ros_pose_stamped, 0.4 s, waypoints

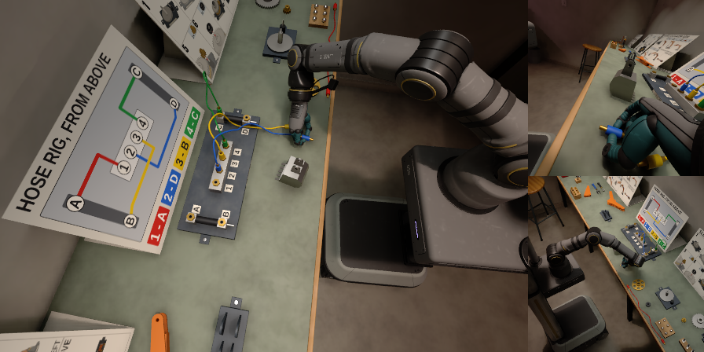R 445 -129 820, -39 20 -90, 45 89 0, 3, tips 14 27 90, 15 48 92, 5 37 54. Base. Camera 538 267 1476, 2 -38 -92, -100 -9 1
pose: {position: {x: 0.4450, y: -0.1286, z: 0.8200}, orientation: {x: -0.228, y: -0.947, z: -0.052, w: 0.219}}
gripper: {position: 0.0031}
thumb: {thumb_x: 0.0145, thumb_y: 0.0268, thumb_z: 0.0902}
index: {index_x: 0.0153, index_y: 0.0480, index_z: 0.0916}
middle: {middle_x: 0.0052, middle_y: 0.0370, middle_z: 0.0544}
base: {forward: 0.0000, left: 0.0000, turn_left: 0.000}

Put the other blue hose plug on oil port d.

pose: {position: {x: 0.4502, y: -0.1307, z: 0.8558}, orientation: {x: -0.232, y: -0.947, z: -0.053, w: 0.218}}
gripper: {position: 0.0000}
thumb: {thumb_x: 0.0151, thumb_y: 0.0333, thumb_z: 0.0870}
index: {index_x: 0.0163, index_y: 0.0431, index_z: 0.0891}
middle: {middle_x: 0.0052, middle_y: 0.0370, middle_z: 0.0537}
base: {forward: 0.0003, left: 0.0009, turn_left: 0.000}
